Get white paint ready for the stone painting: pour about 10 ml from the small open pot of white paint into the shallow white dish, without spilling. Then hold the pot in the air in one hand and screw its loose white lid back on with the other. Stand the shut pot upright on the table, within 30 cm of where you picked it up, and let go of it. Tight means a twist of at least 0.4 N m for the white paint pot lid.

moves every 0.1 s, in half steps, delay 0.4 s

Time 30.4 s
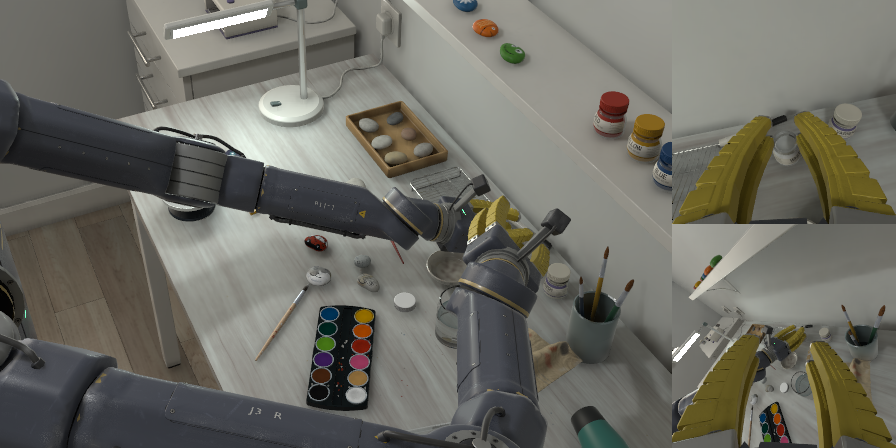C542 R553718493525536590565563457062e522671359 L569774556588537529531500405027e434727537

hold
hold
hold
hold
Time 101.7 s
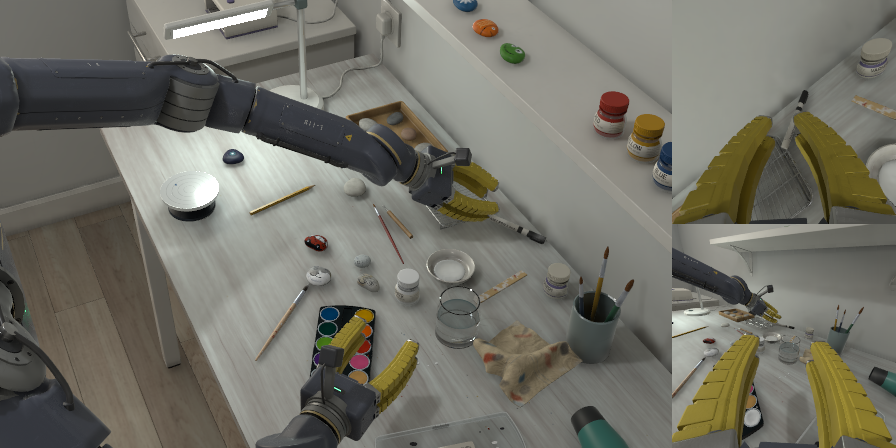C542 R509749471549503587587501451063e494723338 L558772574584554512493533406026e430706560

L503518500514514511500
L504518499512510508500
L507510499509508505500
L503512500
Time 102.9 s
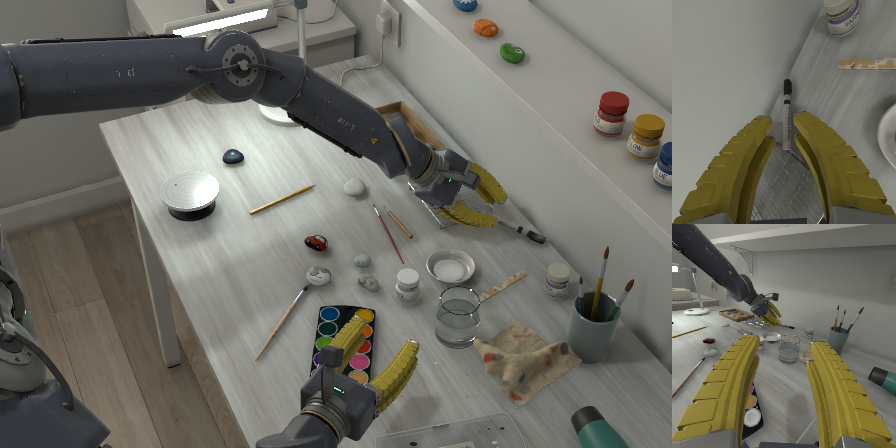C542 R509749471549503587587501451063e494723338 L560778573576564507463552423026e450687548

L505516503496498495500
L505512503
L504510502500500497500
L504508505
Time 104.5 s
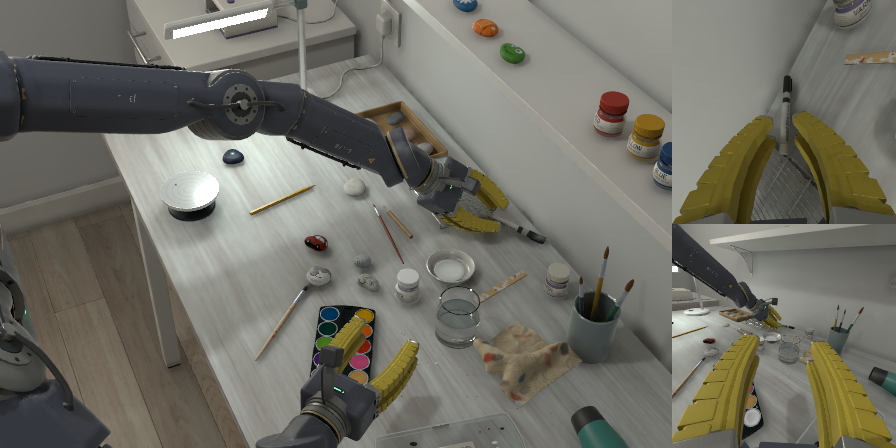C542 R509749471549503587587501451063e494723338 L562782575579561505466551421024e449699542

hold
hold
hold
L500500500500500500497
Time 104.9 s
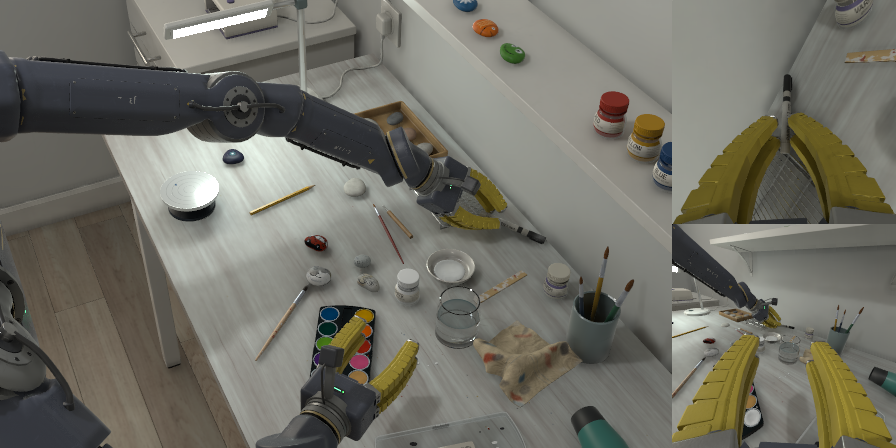C542 R509749471549503587587501451063e494723338 L562783575579561506466551421010e449700542

hold
hold
hold
hold
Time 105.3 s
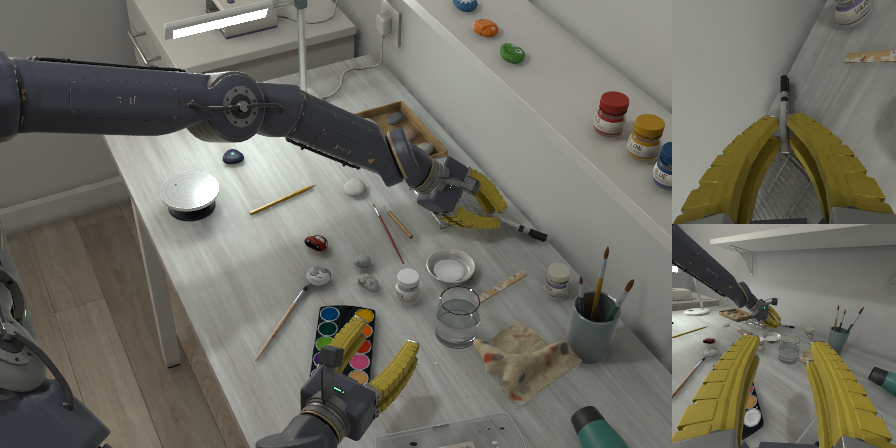C542 R509749471549503587587501451063e494723338 L562783575579561506466551421009e449700542

hold
hold
L498500501
L497496500
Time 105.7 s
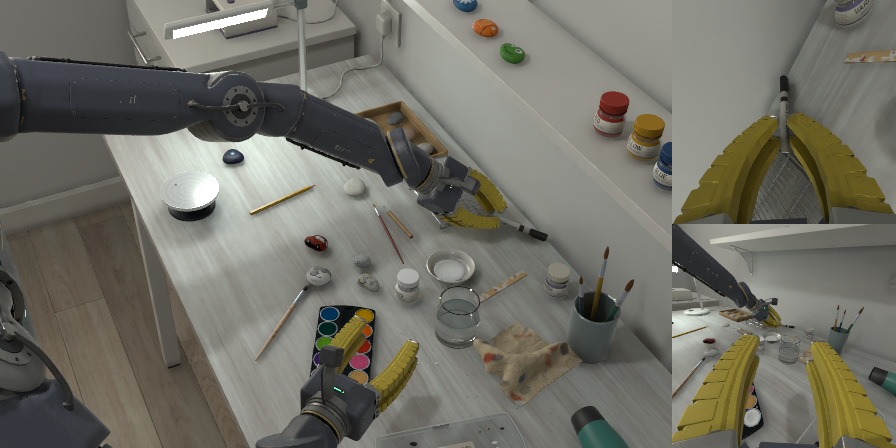C542 R509749471549503587587501451063e494723338 L562783575579562506466551421009e449700542

L494492502
L492486499
L486480499
L480470498497498500500
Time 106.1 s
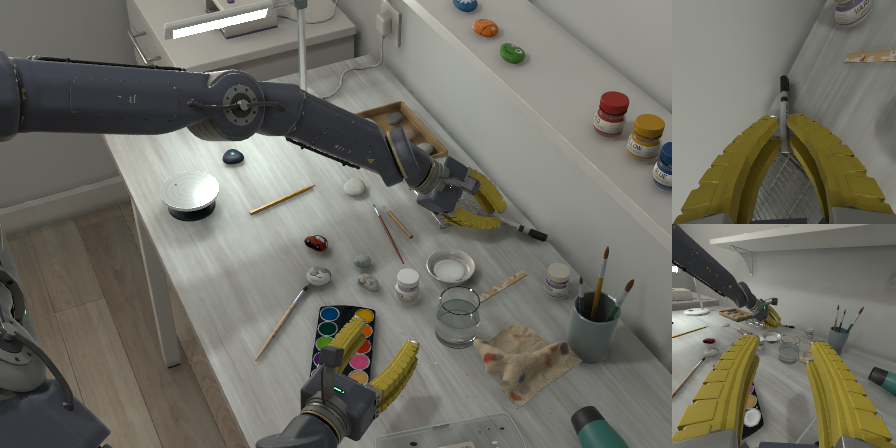C542 R509749471549503587587501451063e494723338 L562783575579562506466551421009e449699542

L470466498
L465460498497496500500
L453460499494494499500e434472577
L444462501493492498500e425478576
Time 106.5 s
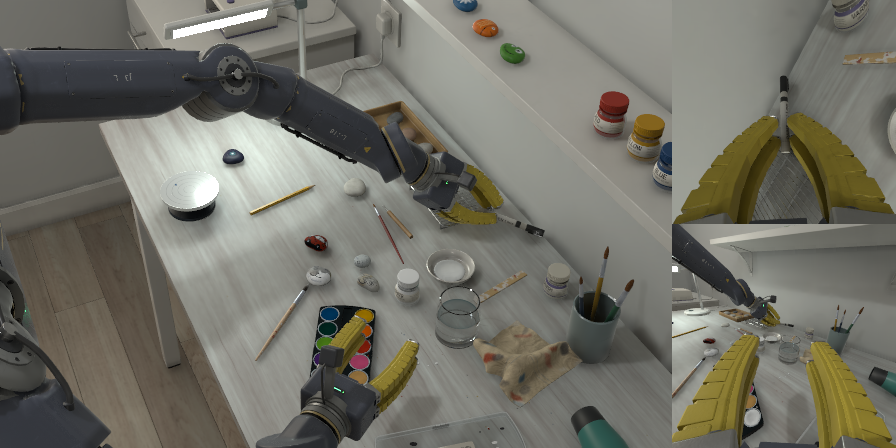C542 R509749471549503587587501451063e494723338 L560780575579561506466551421009e447694549

L428468507490490498500e411492574
L417474508490488498500e400506570
L408476513487486497500e395510564
L405480513487484497500e393514556
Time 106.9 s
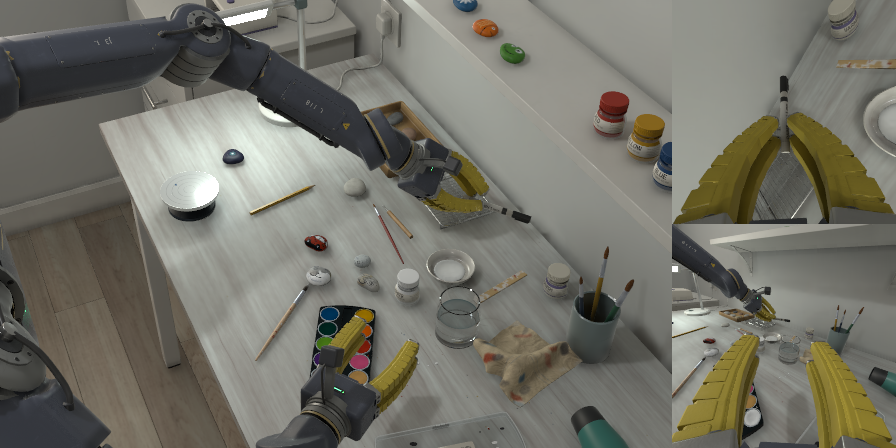C542 R509749471549503587587501451063e494723338 L551771575579561508470549418009e435687565

L404482515487482497500e391520547
L403486517486482496500
L403492520483480495500
L402500522482476497500
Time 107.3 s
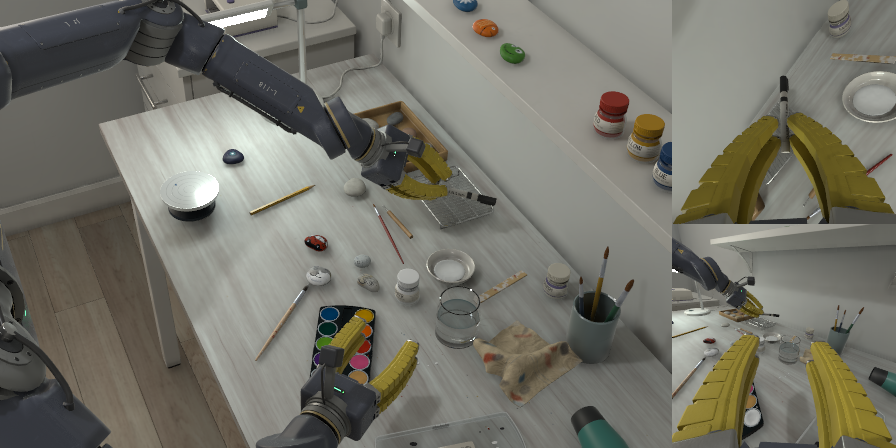C542 R509749471549503587587501451063e494723338 L534765577579560511479544413009e415687579

L405506525482474497500
L405510528481472495500
L404512531481470495500
L403512532481470495500
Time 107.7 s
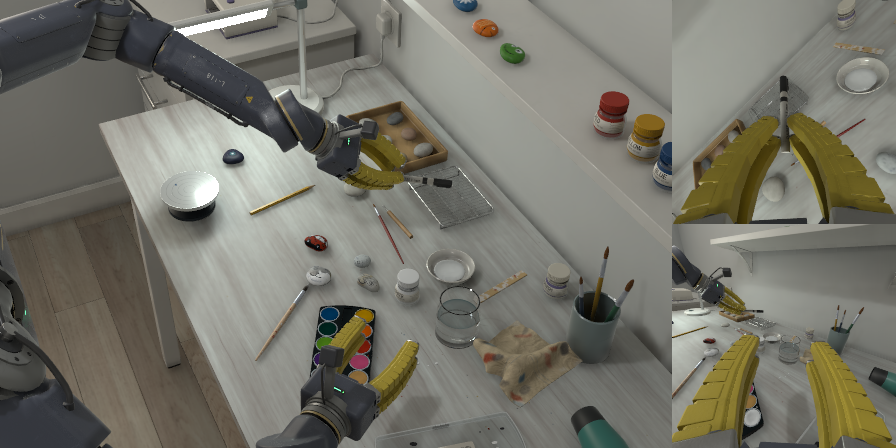C542 R509749471549503587587501451063e494723338 L514762581579560516493535407009e393690588

L406512533479470494500
L404512534479470494500
L406512533481470495500
L406512533481472495500
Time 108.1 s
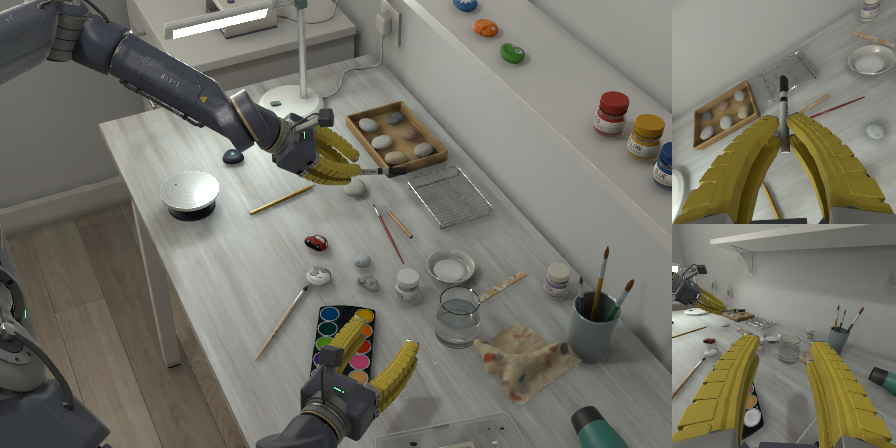C542 R509749471549503587587501451063e494723338 L494763587576560524514522403009e374693591

L411516530482474497500
L419520530485478497500
L433528526490484498500
L445536524494490499500
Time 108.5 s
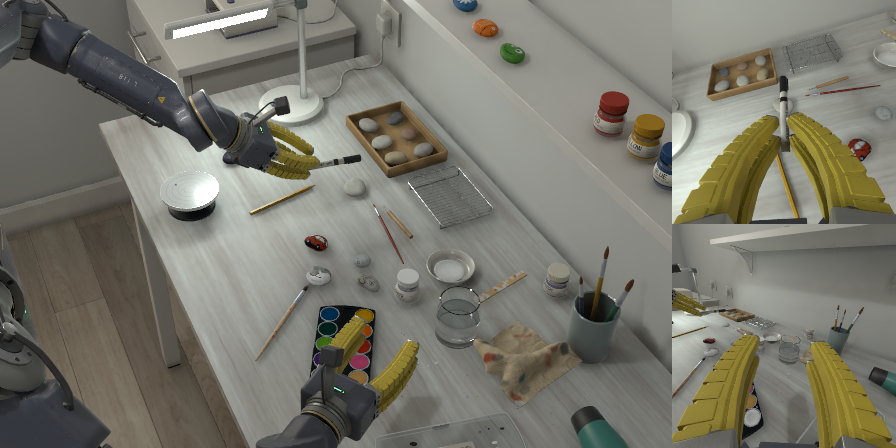C542 R509749471549503587587501451063e494723338 L477765593573561531532509406009e357693592

L459538520
L470534517
L479526512
L486516509
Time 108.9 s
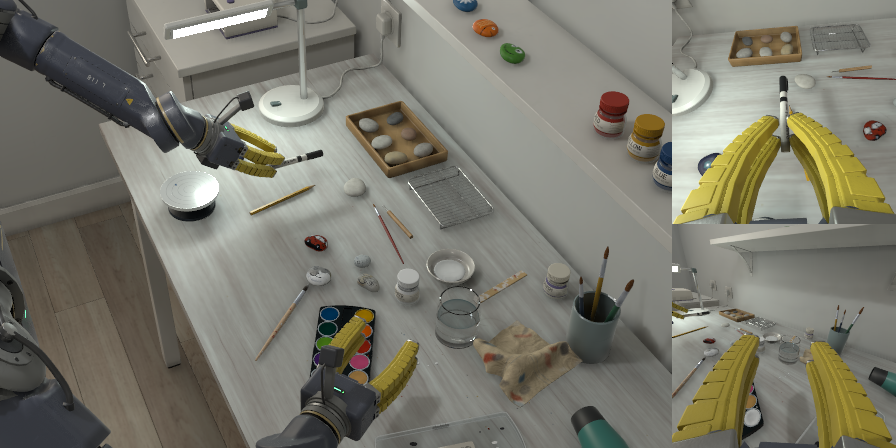C542 R509749471549503587587501451063e494723338 L458770599569563536547497412009e345690591

L494508502
hold
L500500500
hold
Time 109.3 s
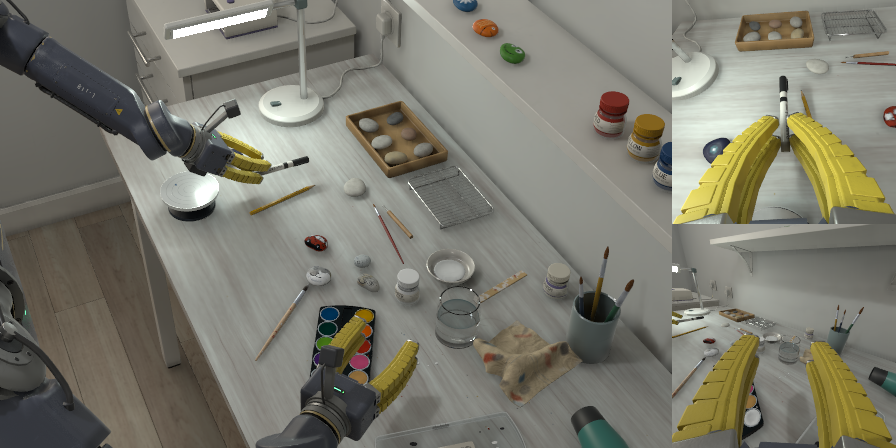C542 R509749471549503587587501451063e494723338 L453777603569563536548497413009e341691590

L500502500
L500508500497500500500
L500514500496500498500
L501522502496500498500
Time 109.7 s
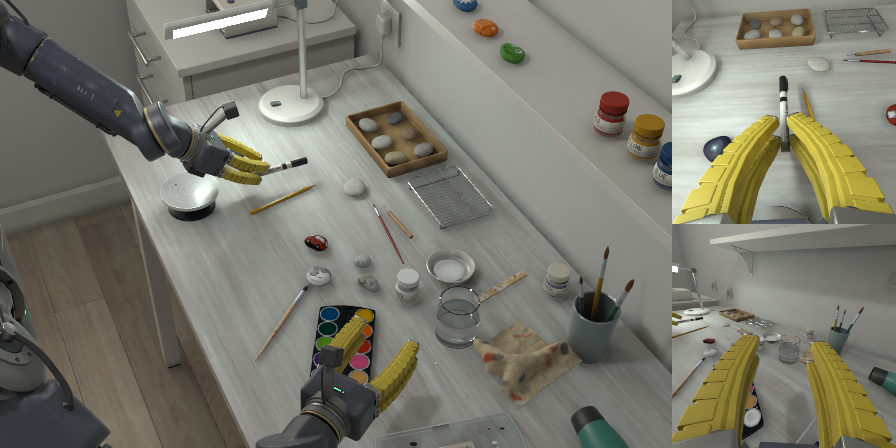C542 R509749471549503587587501451063e494723338 L452777603569563536548497413009e341691590

L501528502494500499500
L501524502
L498516501
L500510500
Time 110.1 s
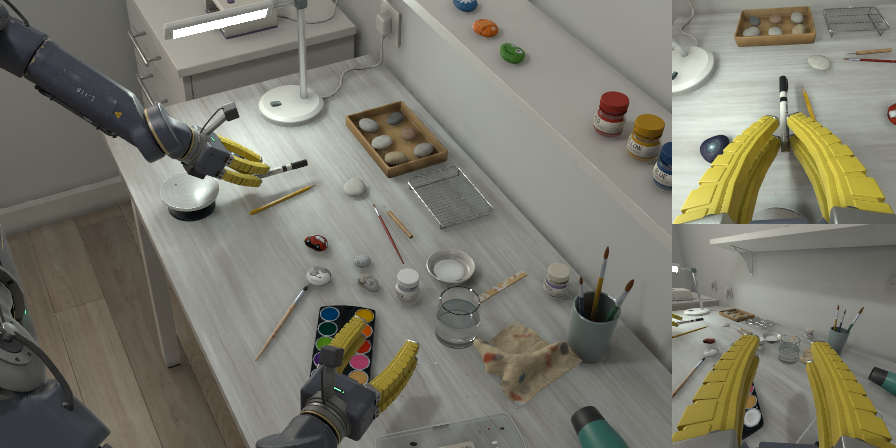C542 R509749471549503587587501451063e494723338 L452779603569563535548496413009e341692590

L500508500
hold
hold
L500500500
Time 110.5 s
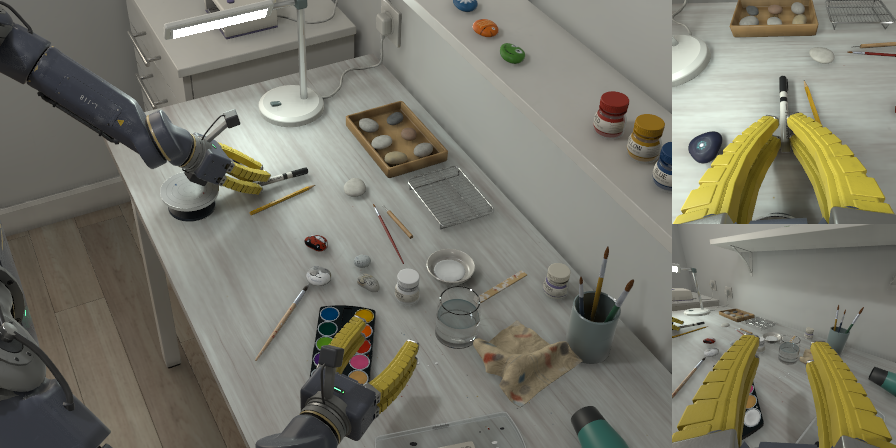C542 R509749471549503587587501451063e494723338 L452784603569564534548493413009e342694589

hold
L500500500500500500514
hold
hold
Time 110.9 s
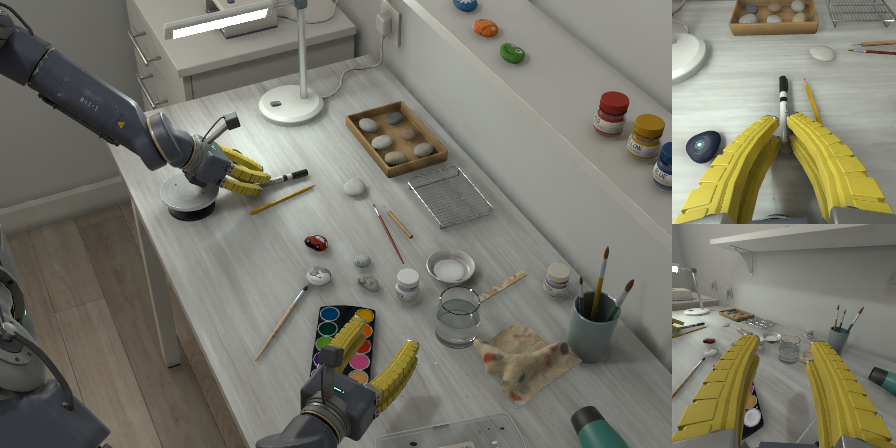C542 R509749471549503587587501451063e494723338 L452784603569564534548493413009e342695589

hold
hold
hold
hold
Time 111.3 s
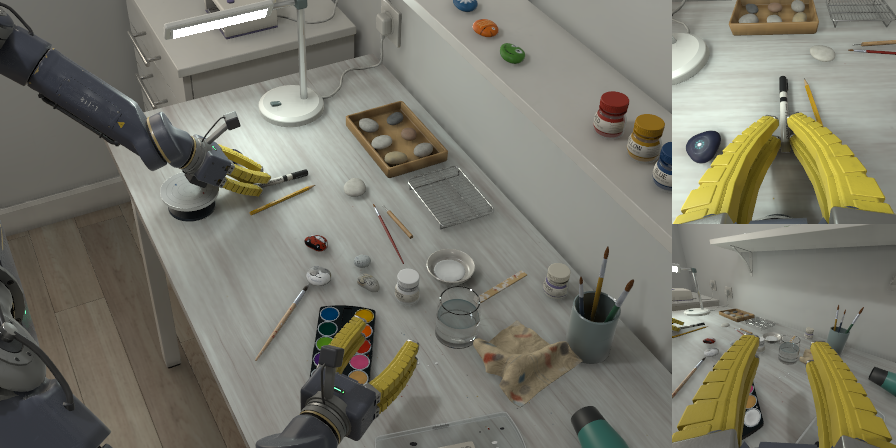C542 R509749471549503587587501451063e494723338 L452784603569564534548493413015e342695589

L500496500
L497490500500500500536
L497476500
L496464498
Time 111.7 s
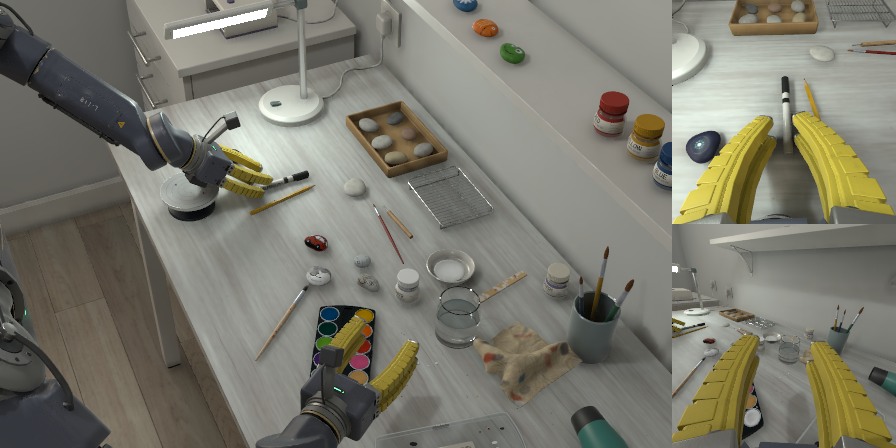C542 R509749471549503587587501451063e494723338 L452784603569564534548493413024e342695589

L492448496
L488436494
L484424493
L482418491
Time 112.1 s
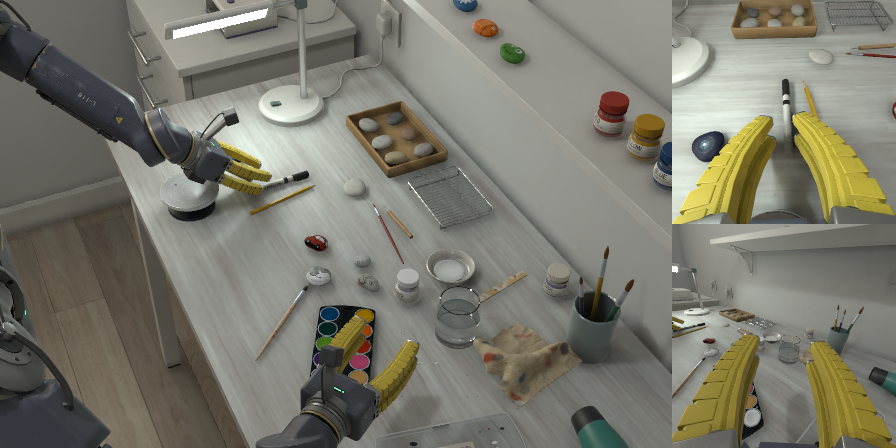C542 R509749471549503587587501451063e494723338 L452781603569564534548493413024e341694590

L481418489
L482424491
L488444494
L492462496
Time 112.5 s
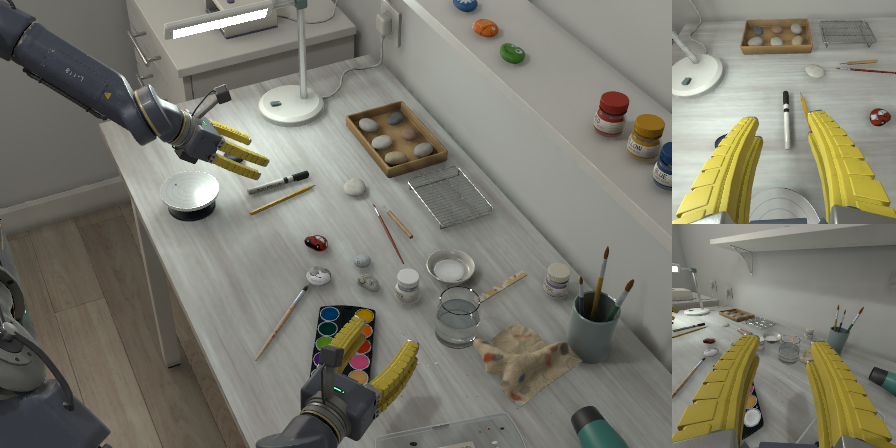C542 R509749471549503587587501451063e494723338 L449769602569564534549494413061e337685591

hold
L500494500
hold
hold
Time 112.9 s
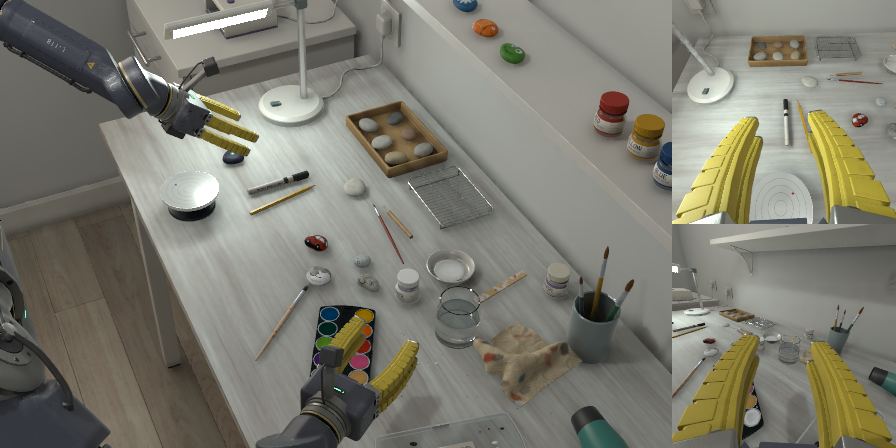C542 R509749471549503587587501451063e494723338 L446754600569564534548494413061e330675591

L509516495
L518534491501502502500
L527556486504502502500
L533568484505504503500
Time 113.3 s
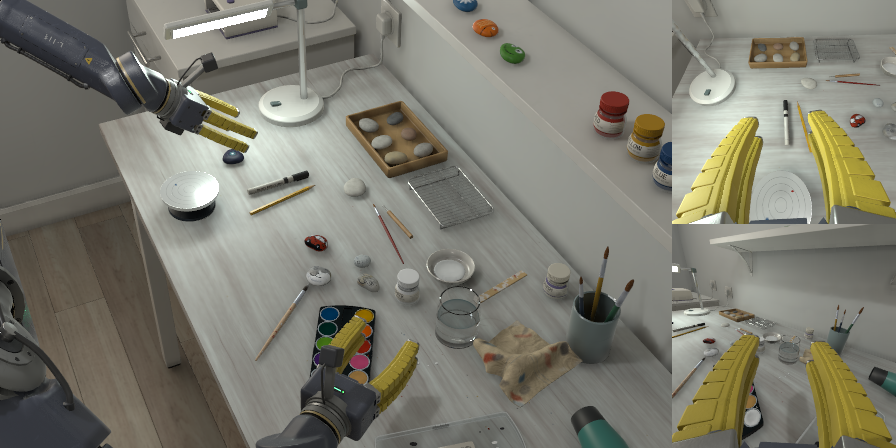C542 R509749471549503587587501451063e494723338 L445752600569564534548493413061e329674591

L536576481505504503500
L536574484505504503500
L527566486505502503500
L520554489504502502500
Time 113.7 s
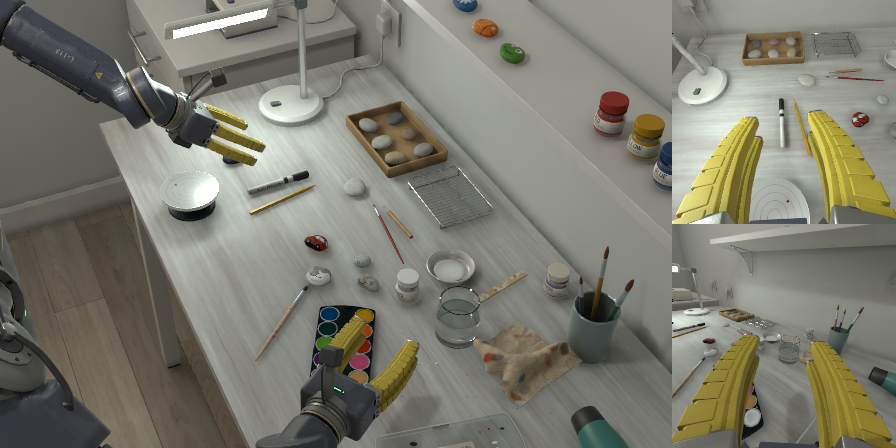C542 R509749471549503587587501451063e494723338 L449760598569564534547495412061e333679591

L511542494
L502534499e515516496
L500526500
L500520500
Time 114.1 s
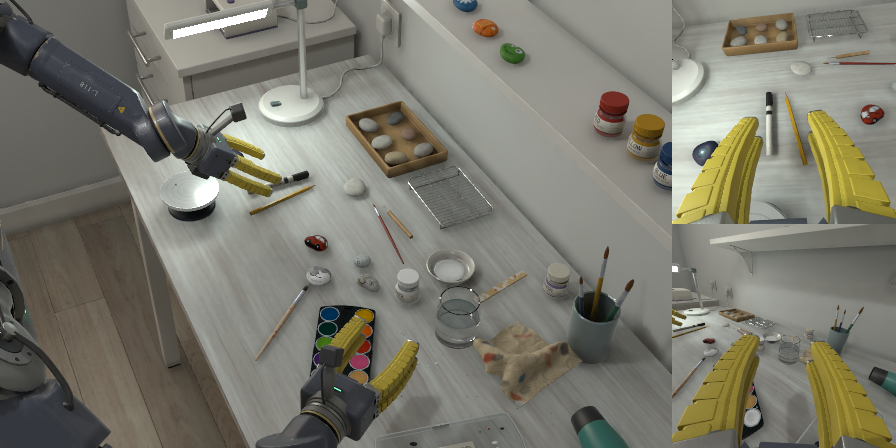C542 R509749471549503587587501451063e494723338 L456773595569564534545499411061e342691591

L500514500
L500508500
L502504496
L504502492
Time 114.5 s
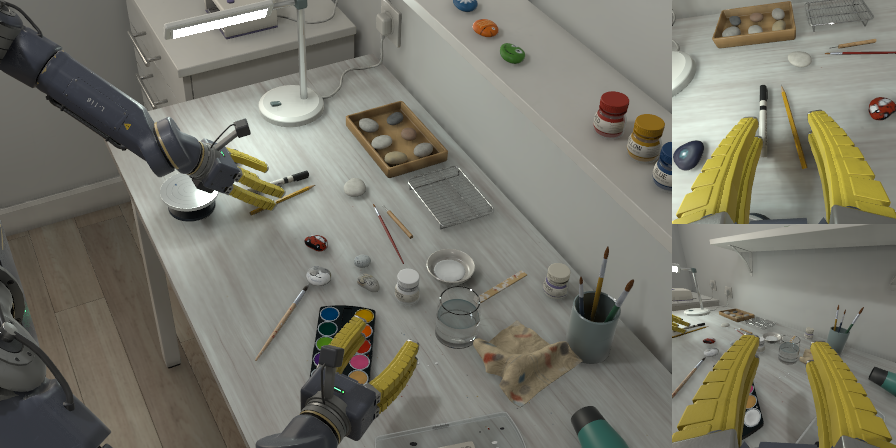C542 R509749471549503587587501451063e494723338 L457781594569564534545500411061e346696590

L506502488
L506502488
L507502489
L505502491
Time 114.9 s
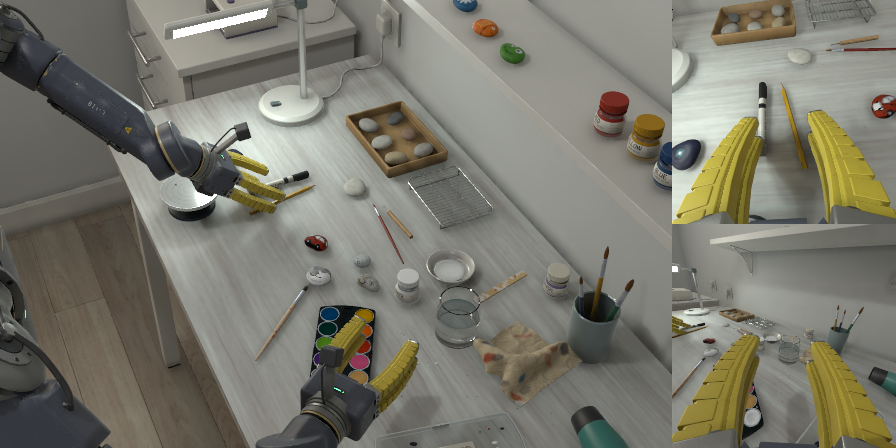C542 R509749471549503587587501451063e494723338 L457782594569564535545500411061e346697589

L505502491
L505502491
L504500492
L502498496
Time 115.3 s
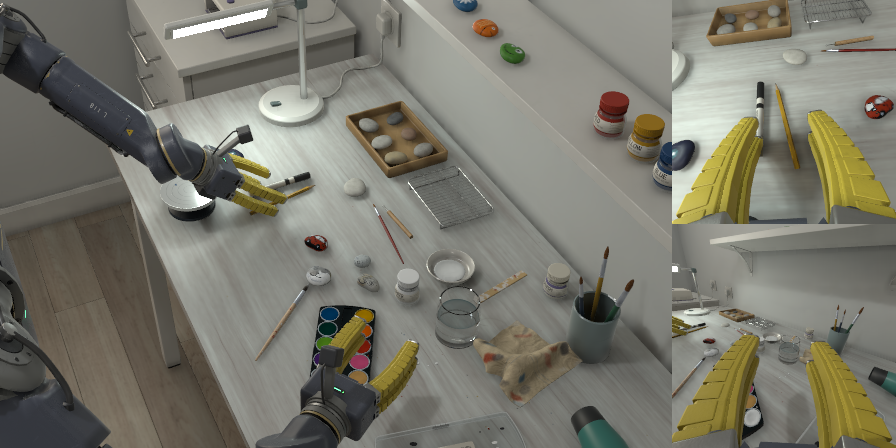C542 R509749471549503587587501451063e494723338 L458782592568564535545500411061e347698589

L502492499
L498480501
L491458502
L484438503
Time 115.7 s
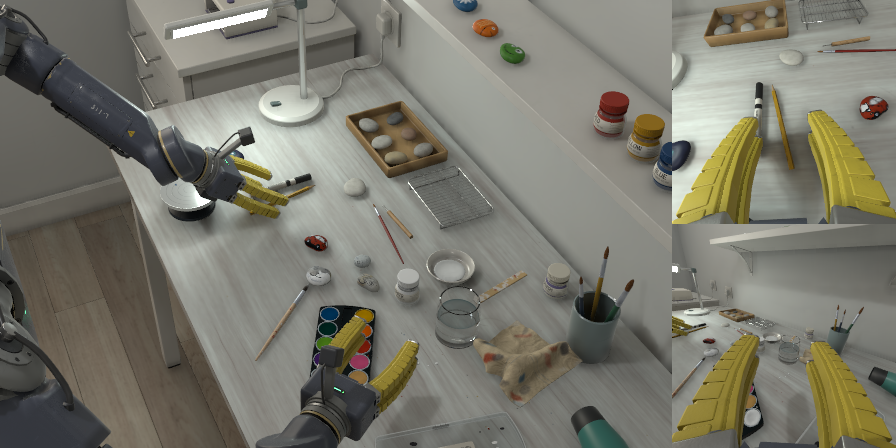C542 R509749471549503587587501451063e494723338 L459782590568564535545501411061e348698589

L480420504
L478414505
L478426505
L485444504
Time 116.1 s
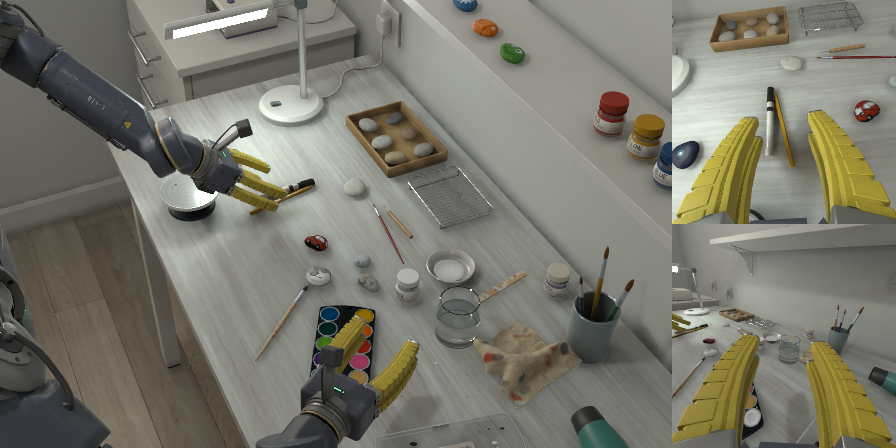C542 R509749471549503587587501451063e494723338 L458776590569564534545500411061e346696590

L493468503
hold
hold
hold
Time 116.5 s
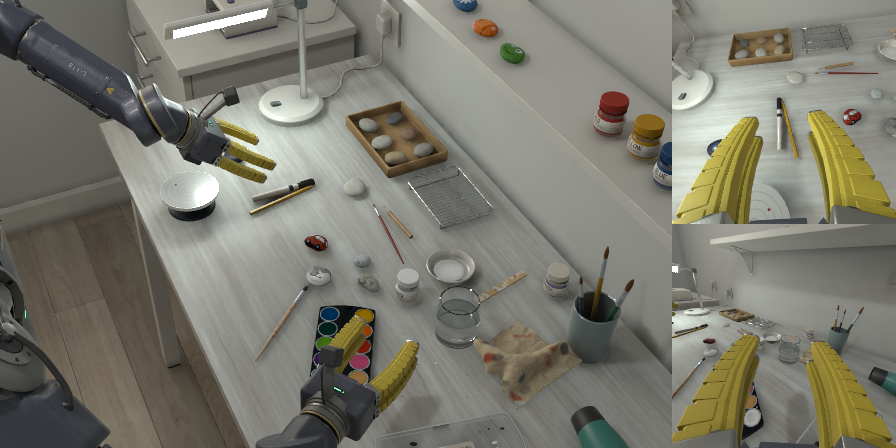C542 R509749471549503587587501451063e494723338 L454762591569564534545500411061e339685592

L506520495
L515540490500502500500
L527566486500504500500
L533578484500506500500
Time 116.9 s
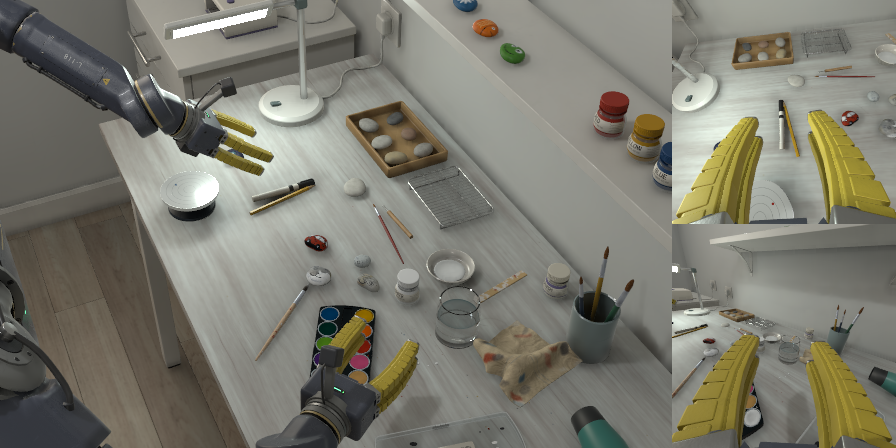C542 R509749471549503587587501451063e494723338 L453758591569564534545500411061e338682592

L532582482
L527570486500504500500
L517550489
L507532497
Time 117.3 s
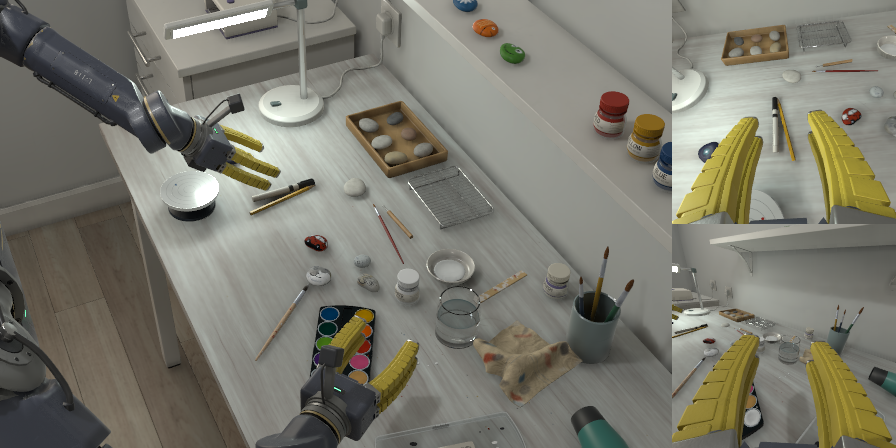C542 R509749471549503587587501451063e494723338 L457767589569564533543500410061e341687591

L502518499
L500512500
L498506501
L498502504
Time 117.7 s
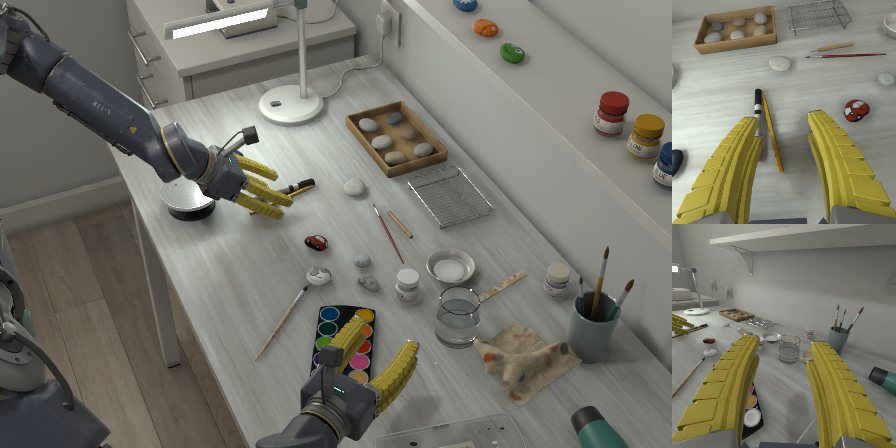C542 R509749471549503587587501451063e494723338 L462780587570564531541500409061e349698589

L497502505
L496502508
L495502509
L496504511
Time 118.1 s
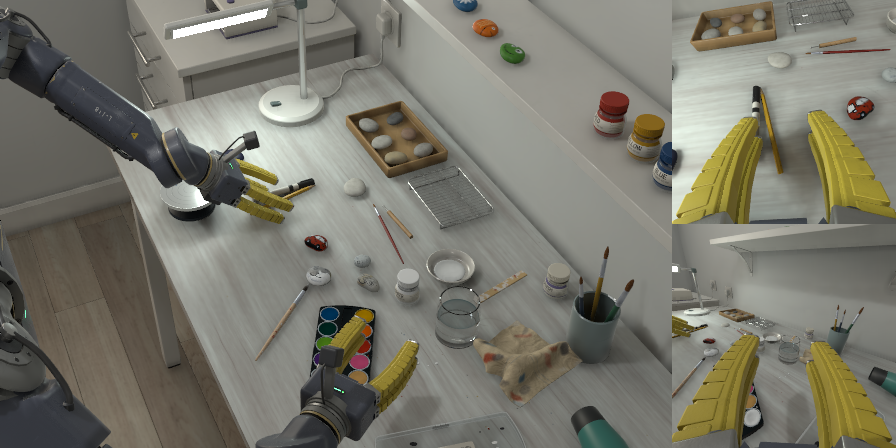C542 R509749471549503587587501451063e494723338 L462782587570564531541500409061e349700589

L495504509
L495502509
L494502512
L496504511
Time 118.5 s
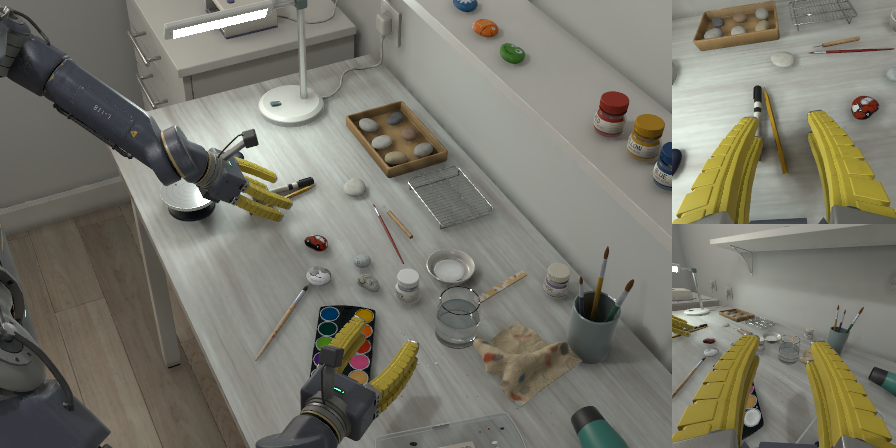C542 R509749471549503587587501451063e494723338 L461782588570564531541500409061e349699589

L496504508
L497502505
hold
hold
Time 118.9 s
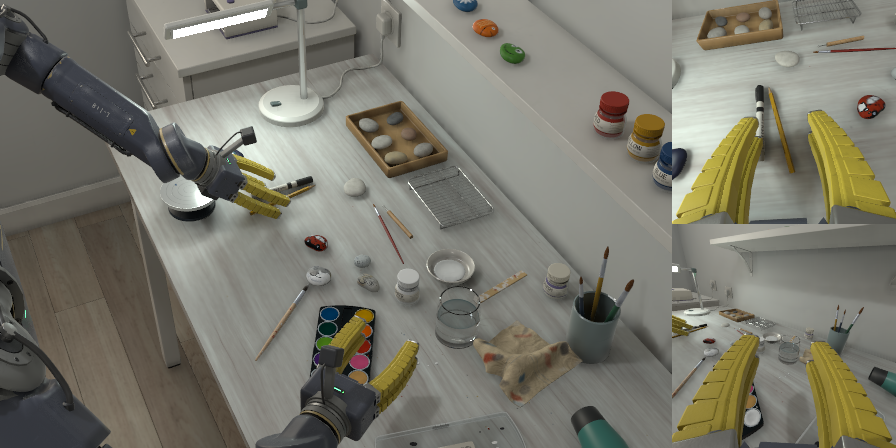C542 R509749471549503587587501451063e494723338 L460782591570564531541500409061e348698589

L500502500
hold
hold
hold
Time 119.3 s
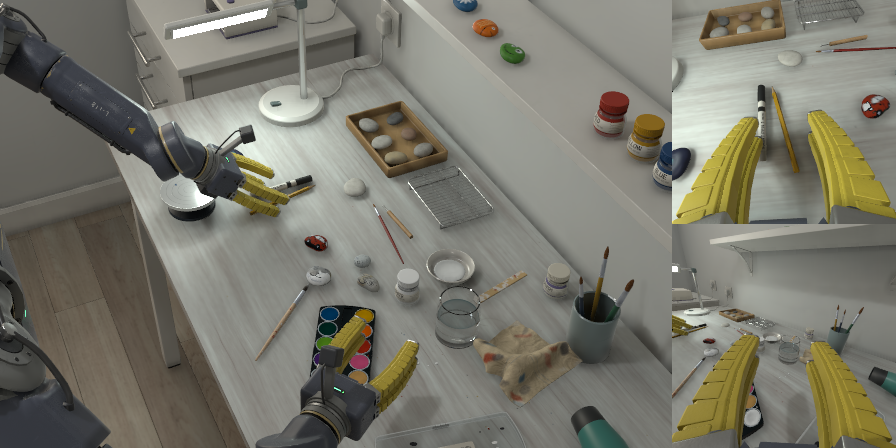C542 R509749471549503587587501451063e494723338 L460782592570564531541500409061e347698589

hold
L500498500
L499492498
L497482500
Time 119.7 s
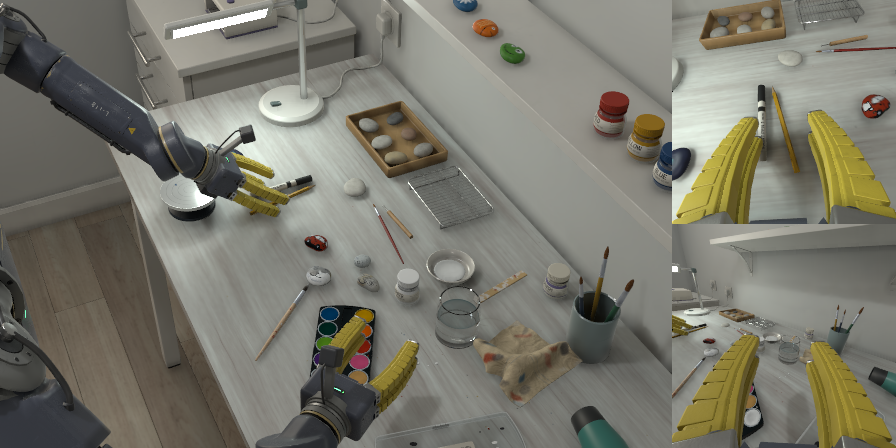C542 R509749471549503587587501451063e494723338 L460782592570564531541500409061e347698589

L492462496
L484440493
L477422488
L476412489
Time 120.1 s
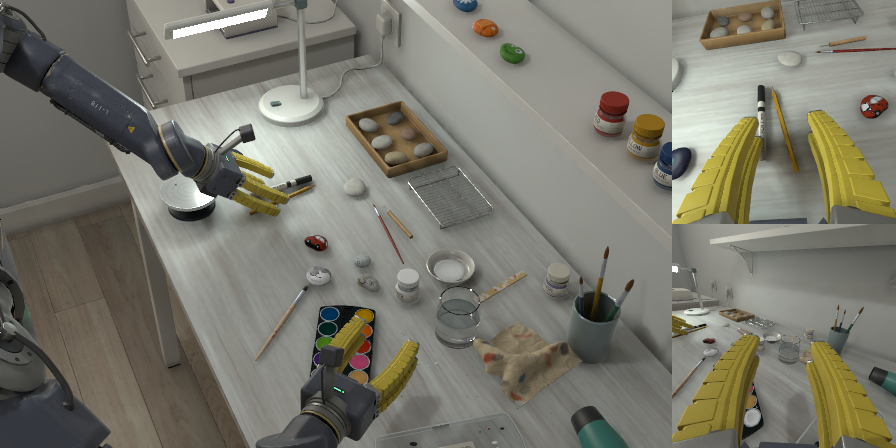C542 R509749471549503587587501451063e494723338 L459781591570564531541500409061e347697589

L476410489
L476412489
L478430489
L487452493
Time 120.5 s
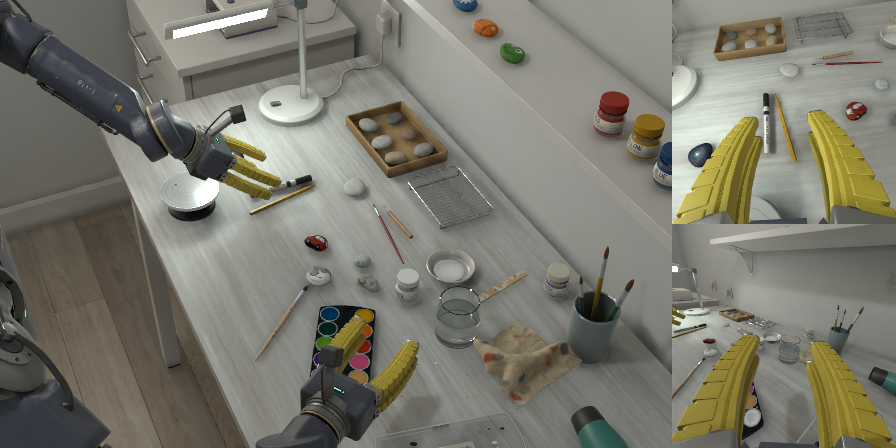C542 R509749471549503587587501451063e494723338 L456768590570564531541500409061e342690591

L493478498
L499492498
hold
hold
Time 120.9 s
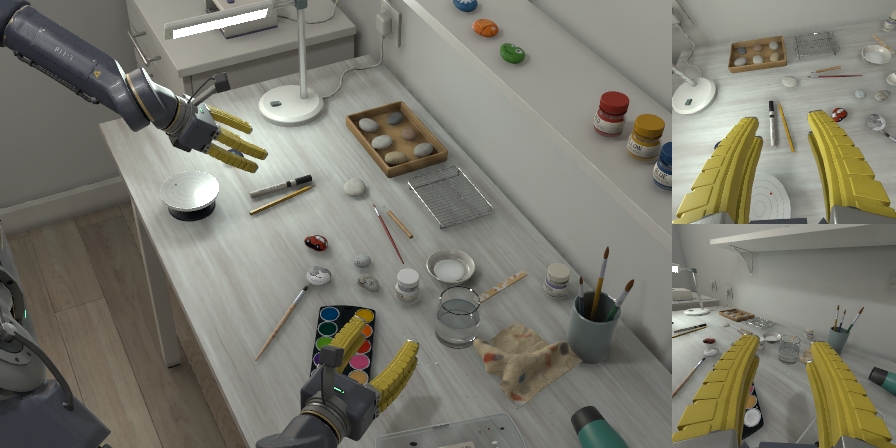C542 R509749471549503587587501451063e494723338 L451752587570564531541500409061e335679592

hold
hold
hold
hold
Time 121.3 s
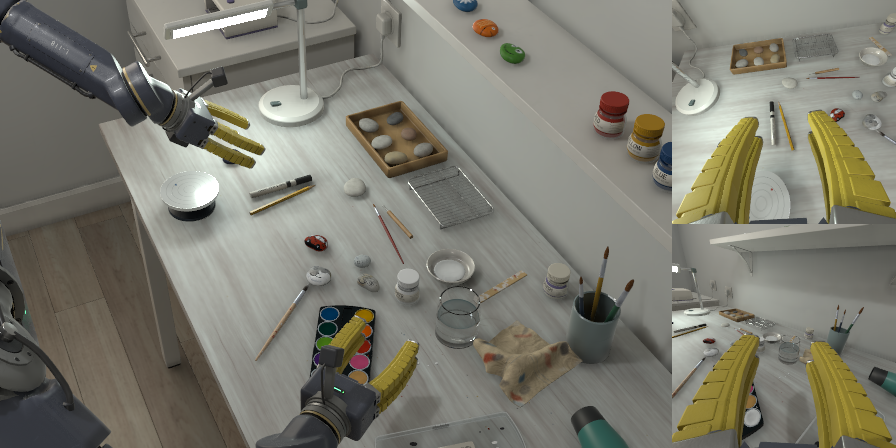C542 R509749471549503587587501451063e494723338 L451750587570564531541500409061e334677592

hold
hold
hold
hold
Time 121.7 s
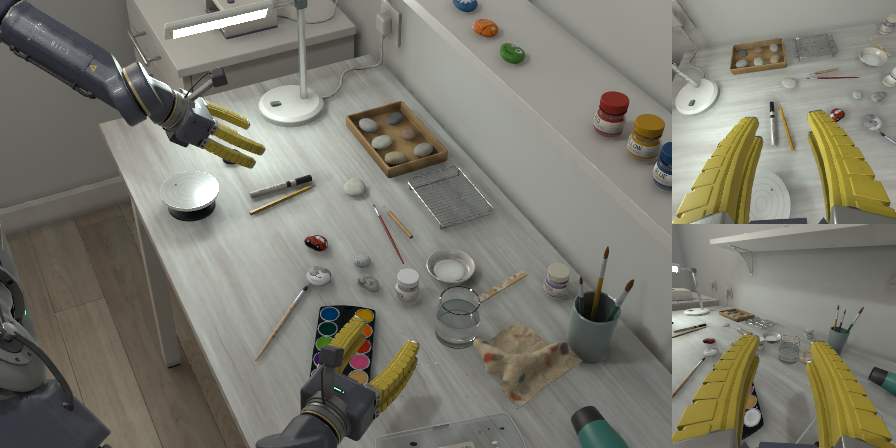C542 R509749471549503587587501451063e494723338 L451750587570564531541500409061e334677592

hold
hold
hold
hold
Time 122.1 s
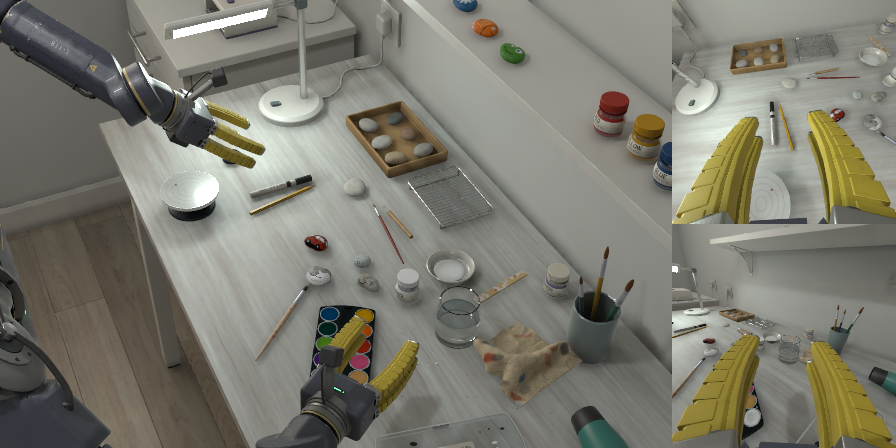C542 R509749471549503587587501451063e494723338 L451750587570564531541500409061e334677592

hold
hold
hold
